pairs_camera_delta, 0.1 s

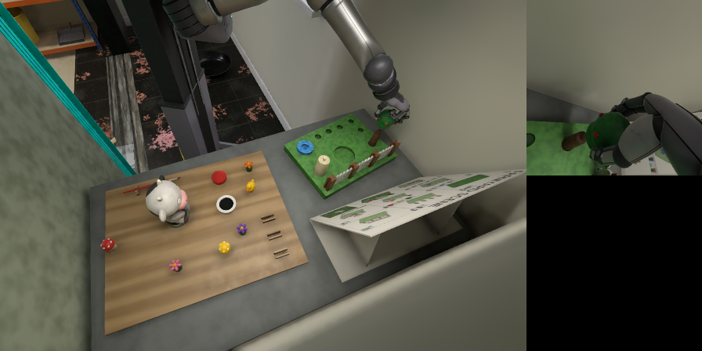R 392 -180 769, 1 50 87, 99 14 -10, 43, tips 12 9 104, 20 63 106, 5 65 105, -8 36 47. Base. Camera 702, 1 -54 -84

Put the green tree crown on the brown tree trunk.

position x=+5 y=+1 z=+11 rotation rx=+0.0 ry=+0.0 rz=-0.8 grip=-15 thumb thumb_x=+1 thumb_y=+15 thumb_z=-2 index index_x=-1 index_y=-8 index_z=-1 middle middle_x=+1 middle_y=-8 middle_z=-2 ring ring_x=+0 ring_y=+0 ring_z=+0 | base forward=+0 left=+0 turn_left=+0.0
